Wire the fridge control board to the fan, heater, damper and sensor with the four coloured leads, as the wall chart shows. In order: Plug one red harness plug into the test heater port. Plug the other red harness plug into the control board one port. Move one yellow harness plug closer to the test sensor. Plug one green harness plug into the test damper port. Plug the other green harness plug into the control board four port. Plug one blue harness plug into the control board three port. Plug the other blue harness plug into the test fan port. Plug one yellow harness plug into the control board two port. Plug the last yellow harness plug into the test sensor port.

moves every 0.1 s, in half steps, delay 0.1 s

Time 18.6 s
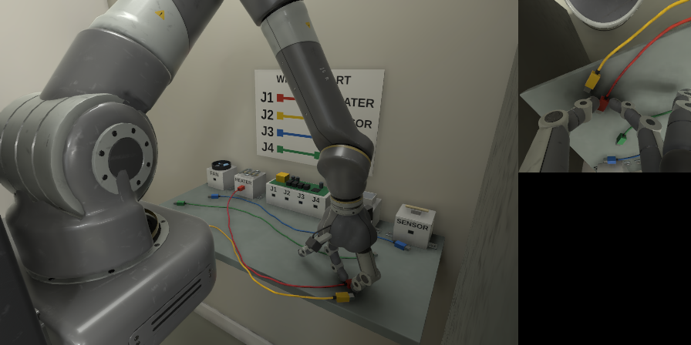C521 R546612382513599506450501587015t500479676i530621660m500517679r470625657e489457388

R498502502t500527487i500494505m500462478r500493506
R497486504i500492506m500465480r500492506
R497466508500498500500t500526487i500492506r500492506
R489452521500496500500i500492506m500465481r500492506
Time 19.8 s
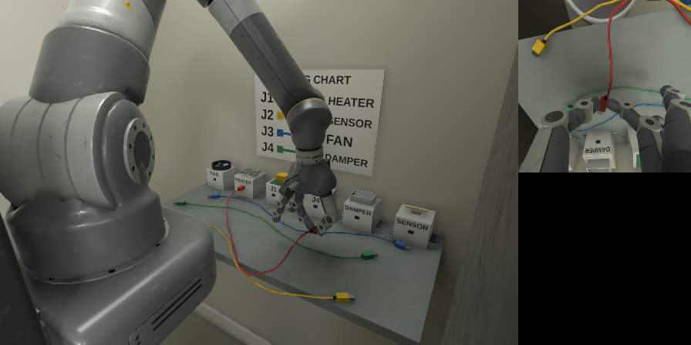C521 R528596417511599508430502571009t500481675i530601674m500514676r470599675e458453393

R446500609500478500500
R444500607500478500500i500498501r500497501
R444500607500476498500
R446504607500476498500
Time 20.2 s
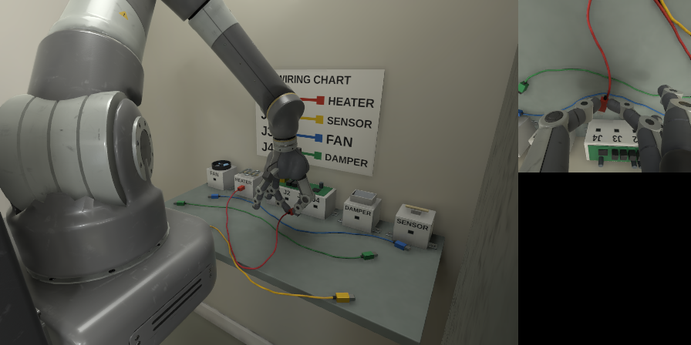C521 R516596441510599509418503558009t500481675i530598675m500514676r470596676e448460399

R449510604500478500500e480534525
R454518592500480500500
R461526577502484500500
R472528555502488500500
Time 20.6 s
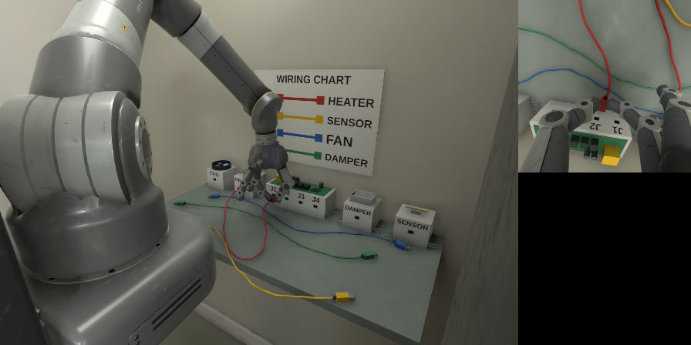C521 R506599463509599510410504543009t500481675i530597676m500514676r470595676e444468405

R483524536502492500500
R493512517
hold
hold
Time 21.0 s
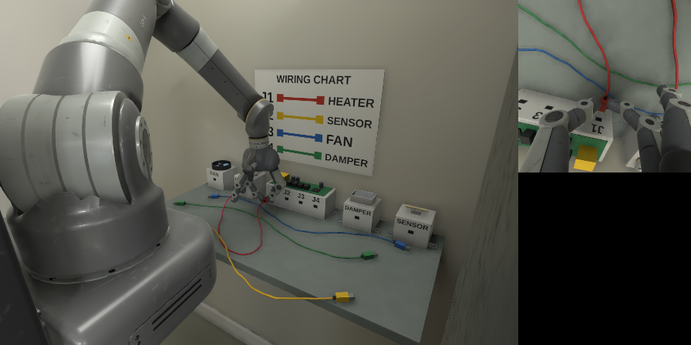C521 R503604470508599510408504539009t500481675i530597676m500514676r470595676e444472408

hold
R505502509499500494500
R508502517497500490500
R506500515497500492500
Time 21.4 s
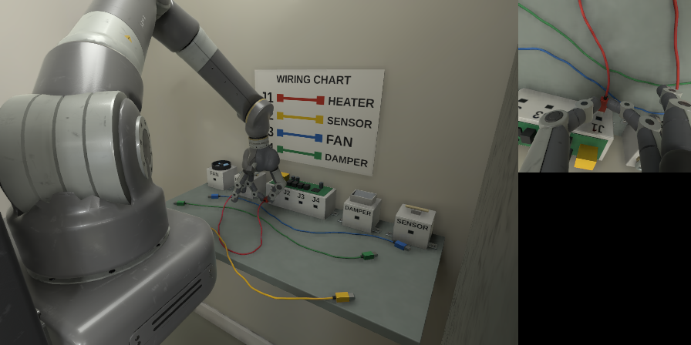C521 R503604471510599511408505539009t500481675i530597676m500514676r470595676e443473408

R507500509
R505500505
R505500505
R505500509
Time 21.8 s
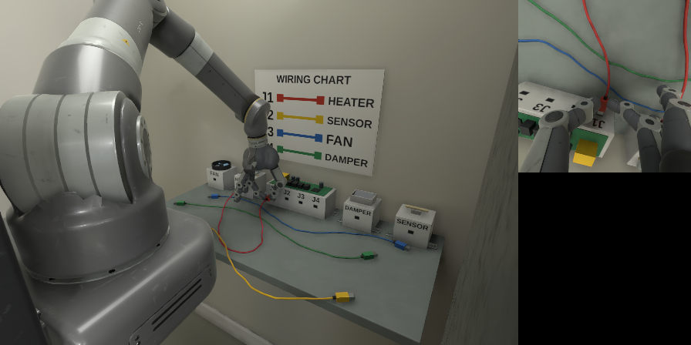C521 R505604473514599509408509539009t500481675i530597676m500514676r470595676e441476410

R506500511
R508500513
R512500518
R515500524
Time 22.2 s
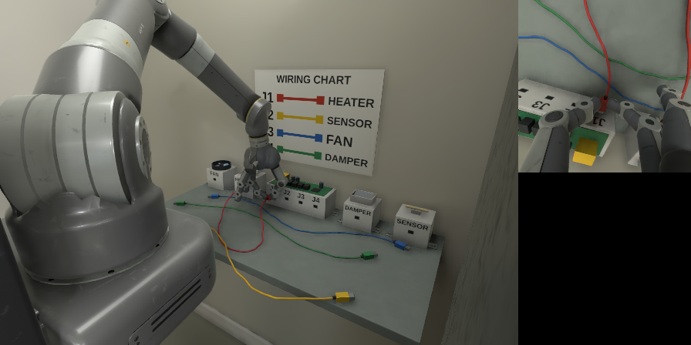C521 R505604475514599509408509539009t500482675i530597676m500514676r470595676e442478411

R518498527
R520500529t500525488i500499500m500464479
R518502529
R516498529
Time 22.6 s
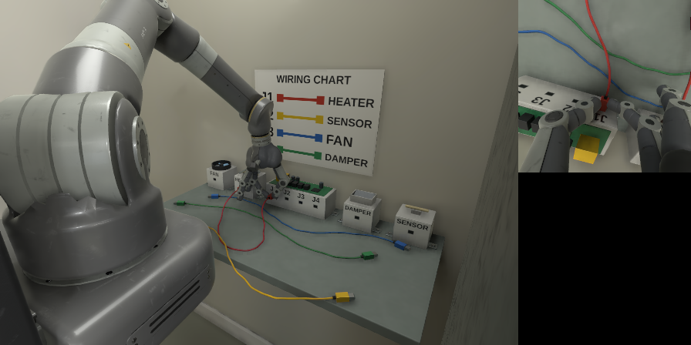C521 R507604476513599507408509539009t500482674i530596676m500514676r470595676e443480412

R514498526i500499500m500464480
R510498518
R501498506
R498498502
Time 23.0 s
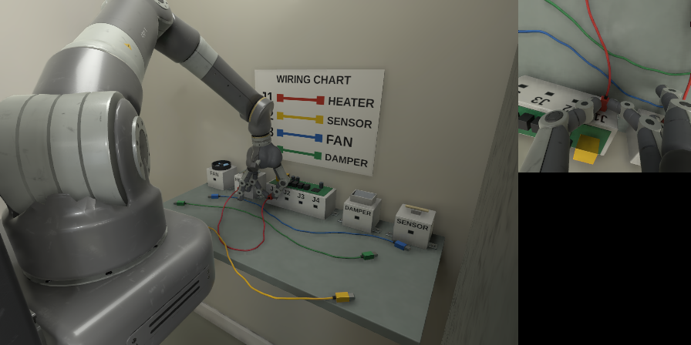C521 R507604476513599508408509539009t500482674i530595676m500514676r470595676e443479411

R498500500
R498500500
hold
hold
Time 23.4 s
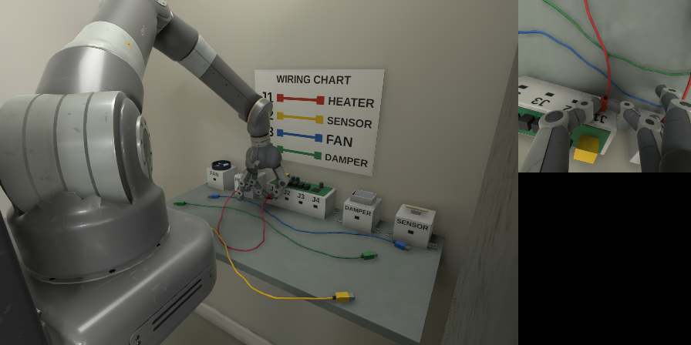C521 R506604476514599509408509539009t500482675i530595676m500514676r470595676e442478411

R500500500t500513495m500481492
R502500502t500501500m500499500
R502498502t500499500m500501500
R502496500t500498500m500502500
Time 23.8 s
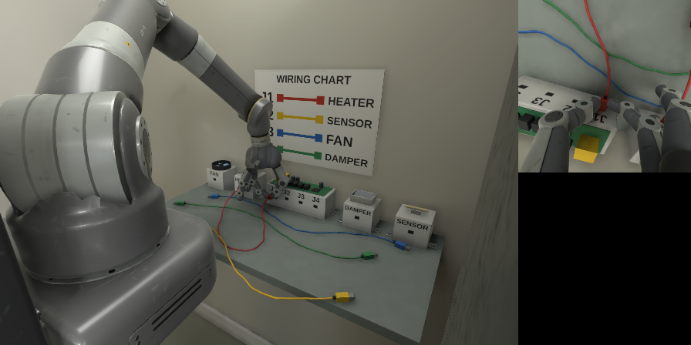C521 R506604476514599509408509539012t500480675i530595676m500515677r470595676e442478411

R499482494t500497499m500503499
R496464483
R501458466500504500500t500499500i500504498m500503500r500504498
R509460451500510502500t500499500i500515492m500504501r500516492
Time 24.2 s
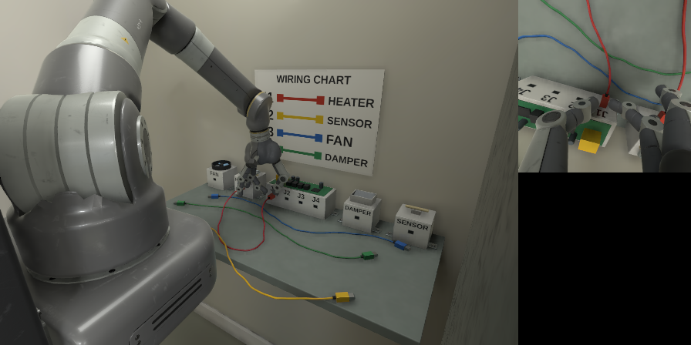C521 R506598474514599510409509539017t500478675i530595676m500518676r470595676e441475409

R522464428500516502500t500498501i500520489r500517491e505448466
R531470408500520502500i500520488m500503501r500516490
R535480394502524502500i500515489m500502501r500513490
R536490388502526502500i500511491r500513490
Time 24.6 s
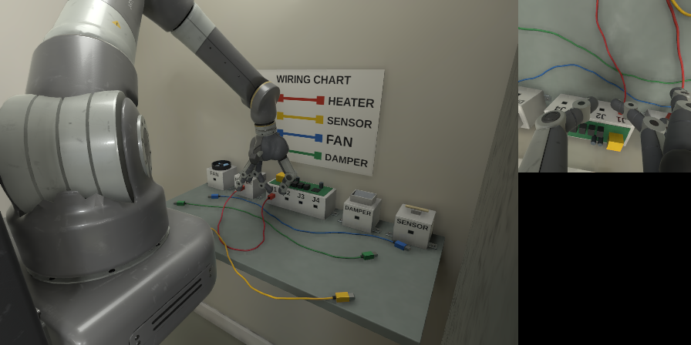C521 R512591453514599509416507553022t500476675i530617663m500521678r470614665e442461399

R537496386500526502500r500510492
R539498384500526502500
R539500384500524502500
R539500386500524502500i500501499r500503497
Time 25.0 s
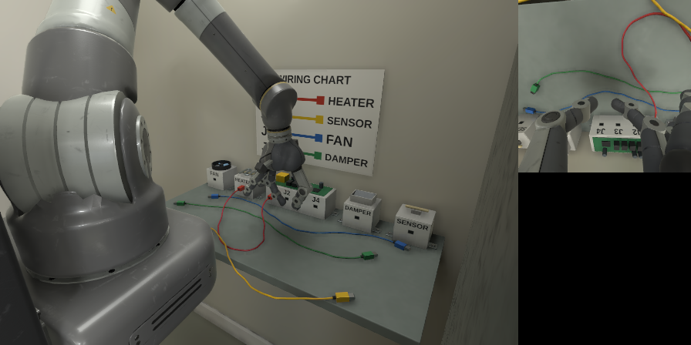C521 R520590427514599507428505569023t500476676i530624658m500522678r470621660e447452392

R539500386500526502500e543470470
R539500386502526502500e547472468
R539502386502524502500e547476470
R537504386500524502500e549482471
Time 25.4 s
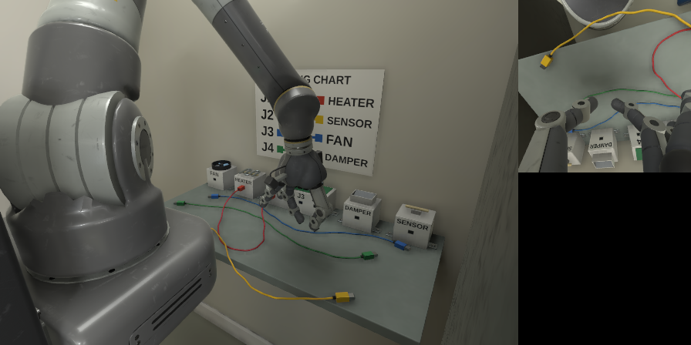C521 R528590402513599507442502582023t500476676i530624657m500522678r470622660e458446384

R536514392500524502500r500504496e556488478
R535528400502524502500e567498485
R528540415502520500500e574508494
R522548432500514500500e575516499
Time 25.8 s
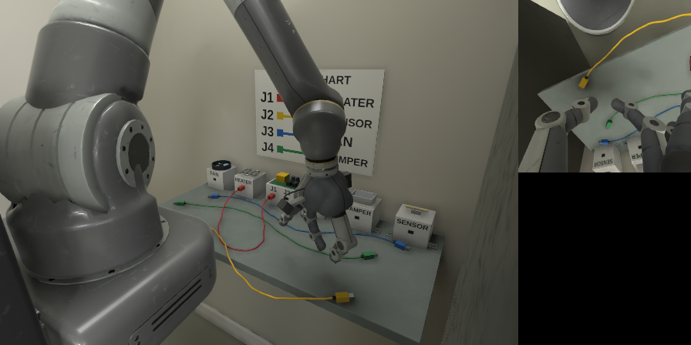C521 R534595382513599506456500590023t500476676i530624657m500522678r470622659e468444380

R515544452500510500500e564520501
R510536469500506500500e546518501
R504520486e524510499
R501506496500502500500
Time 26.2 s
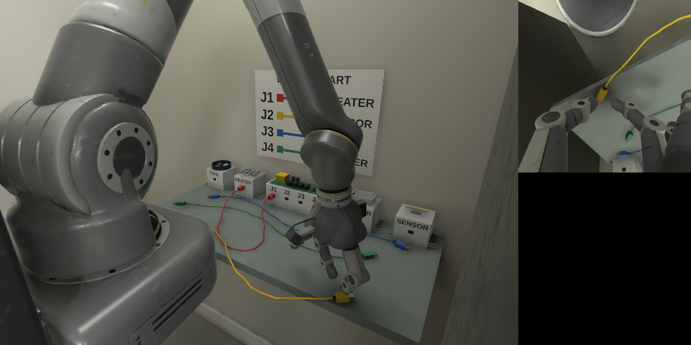C521 R537604372513599505462500592023t500476676i530624657m500522678r470622660e483448380

R498498500
hold
R500502500
R500514500
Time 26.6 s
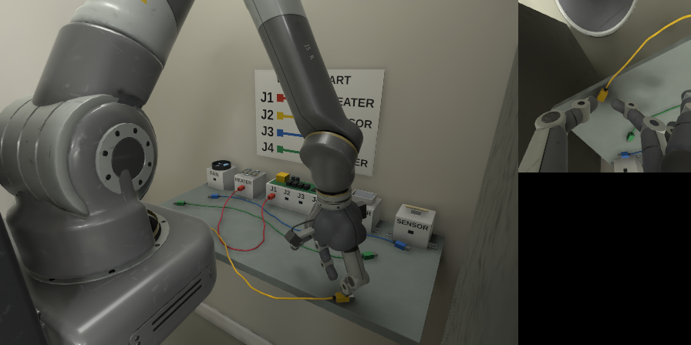C521 R537604372513599505462500593023t500476676i530624657m500522678r470622660e483448380

R502526500500498500500
R502528500
R500524500
R500520500
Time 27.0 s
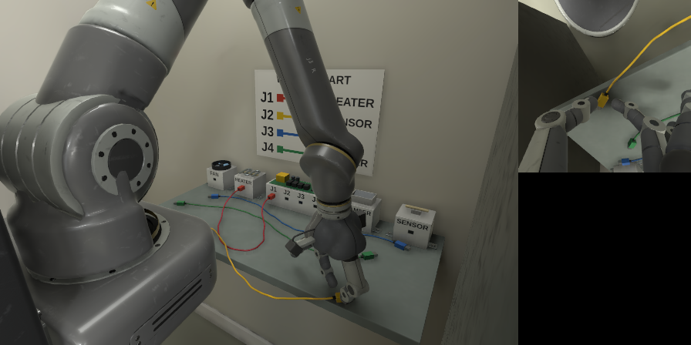C521 R537610372513599505462500592023t500476676i530624657m500522678r470622660e488452382

R500518500t500504500m500496500r500503497
R500510500m500495500
Rt500504500
Rt500504500m500495500
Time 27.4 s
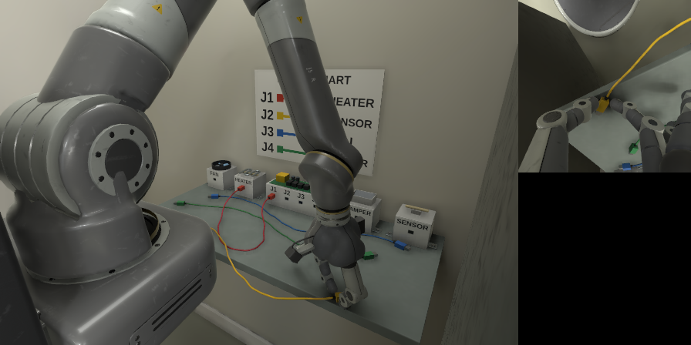C521 R537612372513599505462500592017t500478676i530624657m500518678r470621660e490453383

Rt500504500m500495500
Rt500501500m500499500
R500504502t500510496i500497503m500485494r500502499
Rt500520491i500493506m500471485r500498501
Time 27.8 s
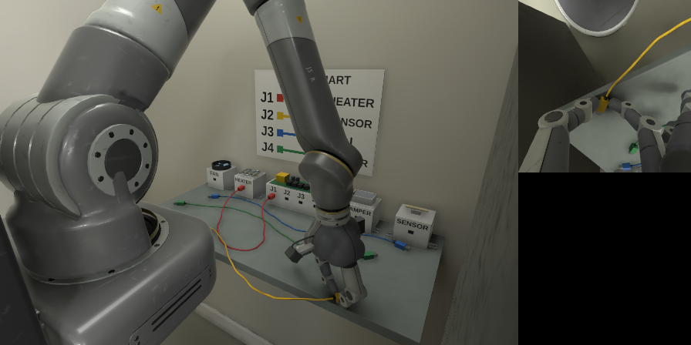C521 R537612372513599505462500592014t500479676i530624657m500516678r470621660e490453383

R500500502t500527487i500493506m500462478r500494505
R499486504i500492506r500492506
R504470503i500492506r500492506
R514464502500508500500i500492506r500492506
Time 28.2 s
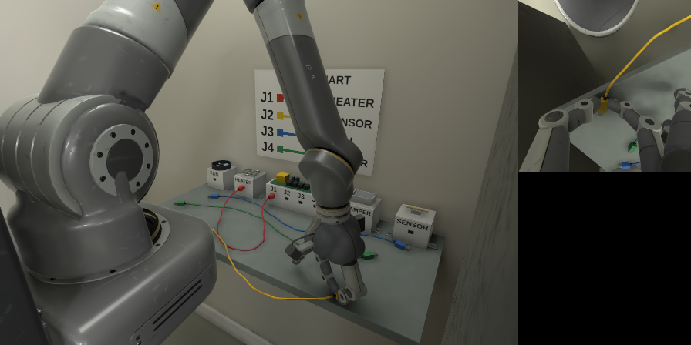C521 R537610372513599505462500592009t500482675i530616664m500514677r470615665e489453382

R525470506498516500500i500492505r500492505
R545486512496526499500i500492505r500492505
R562498517496534499500i500492505
R568502516498538500500i500492505m500464480r500494503
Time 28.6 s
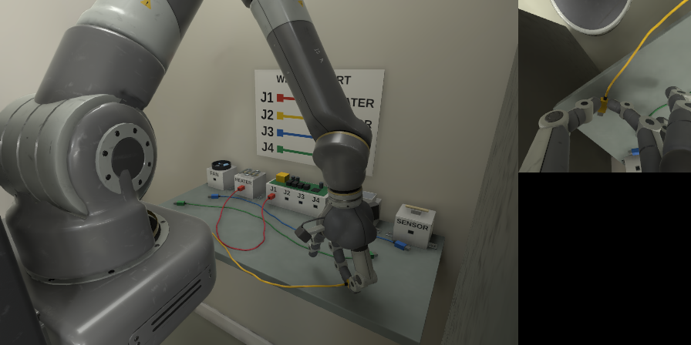C521 R545605374514599502476501597009t500482675i530607670m500514677r470606671e484452384

R566502516498538500500i500492504r500494503
R553506512498530500500
R537512509498522500500r500495502
R521518505498512500500t500525488i500496502r500495502
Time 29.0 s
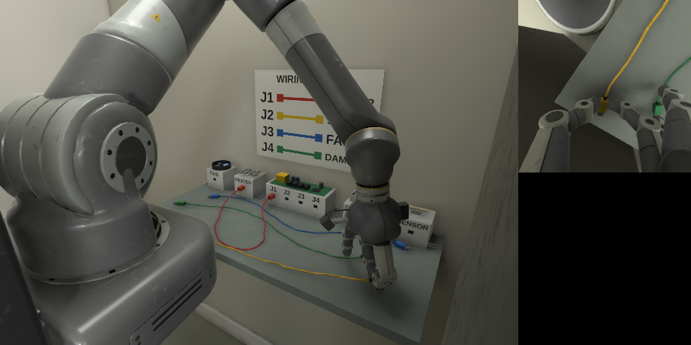C521 R559606377513599496503504600009t500482675i530598675m500514677r470599674e486464395

R510520501500506498500
R504522501
R500522500500500500500t500519492i500499500m500472486
Rt500507497i500501499m500490496
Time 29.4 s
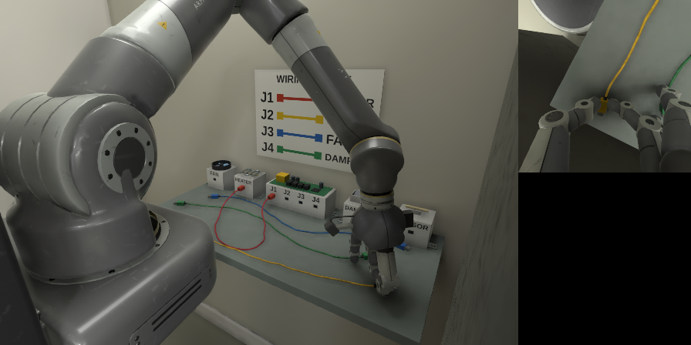C521 R560611377513599496506504600009t500482675i530595677m500514677r470596676e489467396

Rt500499500m500501500r500501500
R500502500t500498500m500502500
Rt500497500m500502500
Rt500497500m500502500
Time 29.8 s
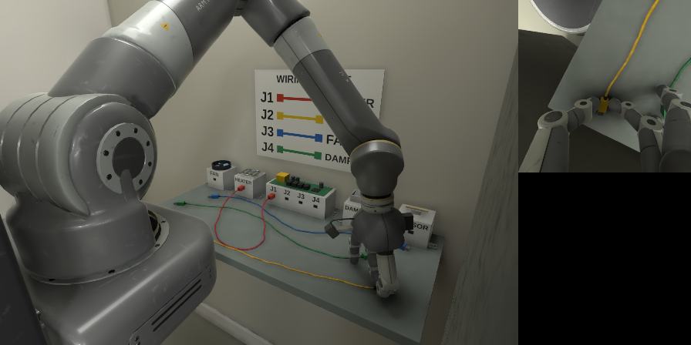C521 R560611377513599496505503600014t500480675i530595676m500517677r470597676e490467396

Rt500497500
Rt500499500i500501500
R500498500
R500482500
R500466500i500502500
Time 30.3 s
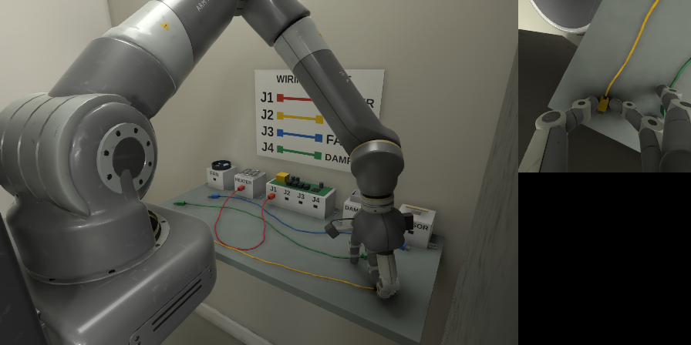C521 R560611377513599496505503600018t500477675i530596676m500518677r470597676e489466396

R498462500i500512494m500502500r500511494
R498468500t500499500i500517490m500503500r500517490
R502482500i500516490r500516490
R502494500i500514490m500502501r500516489
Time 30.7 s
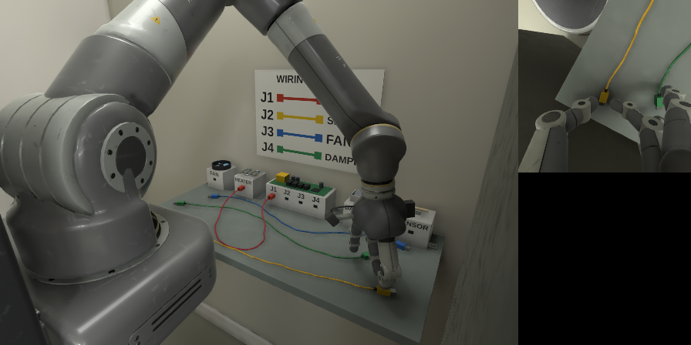C521 R560603377513599496505504600020t500477675i530608670m500520677r470608669e485463395

Rt500499501i500513490m500502501r500513490
Rr500510492
R500496502i500506495
R501474510500492500500i500503497
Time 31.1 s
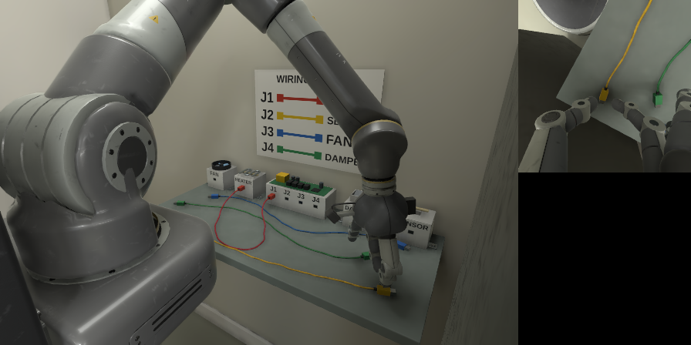C521 R560603377513599496505504600023t500476676i530623659m500522678r470623659e484463395

R501452522502482500500
R499444546502468500500r500501499
R502450567502454500500
R504474581502444500500
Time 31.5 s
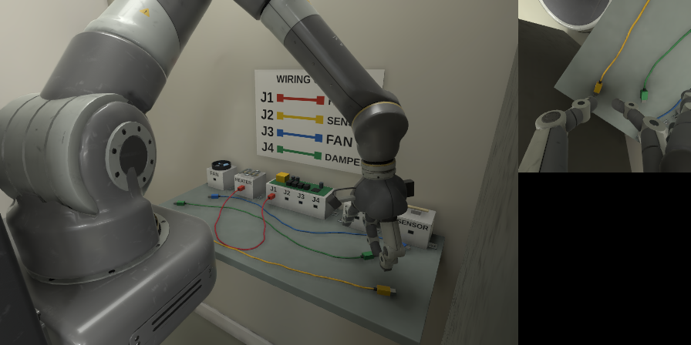C521 R560594383514599499491503600024t500476676i530624657m500522678r470624657e480458393

R506502582502442500500
R506534574504448501500
R504556559504458501500
R503556535502474500500e539526510
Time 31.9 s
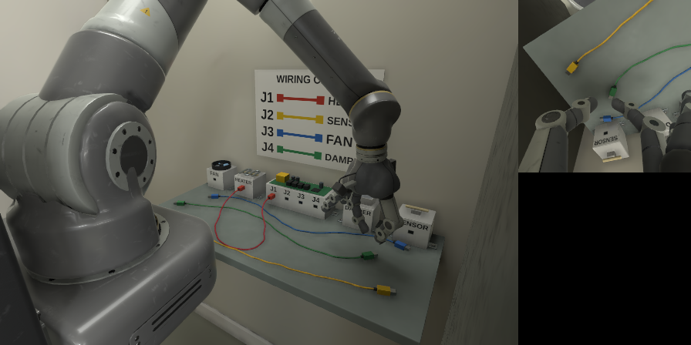C521 R562596402512599506448501585024t500476676i530625657m500522678r470625657e483460394

R502544516502488500500e530520504
R499524504502496500500
hold
R500500500
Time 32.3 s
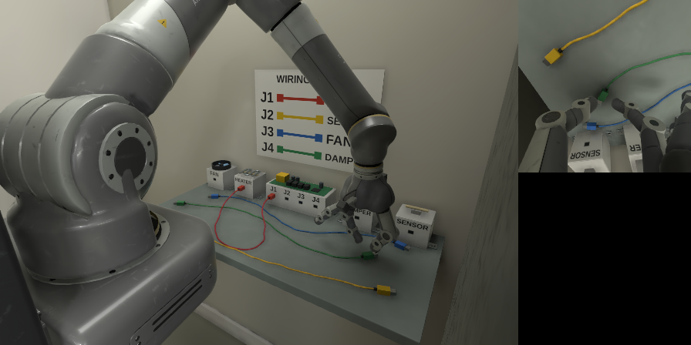C521 R562604405511599508440500580024t500476676i530625657m500522678r470625657e487463394

R500500500
R500502500
R500514500
R500526500
